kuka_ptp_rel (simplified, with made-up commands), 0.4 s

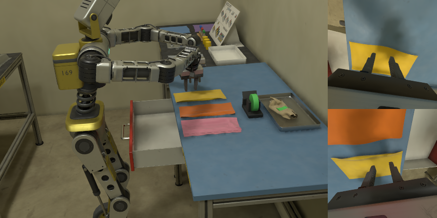R joints 80 -2 -85 60 86 -79 -35, 490 103 959, -2 22 -97, -99 -11 -1, 38. L joints 81 39 -86 76 87 -84 -54, 531 220 952, 0 -7 -100, 100 -2 0, 38. Torso joints 463. Base. Camera 239 -1640 1713, 6 90 -44, 99 -9 -6

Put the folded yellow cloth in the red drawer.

R: PTP_REL {A1 -2.55, A2 -8.65, A3 1.11, A4 -21.76, A5 -0.23, A6 3.31, A7 -7.68}
L: PTP_REL {A1 -2.26, A2 -2.84, A3 -0.71, A4 -4.25, A5 -2.04, A6 2.49, A7 -1.28}
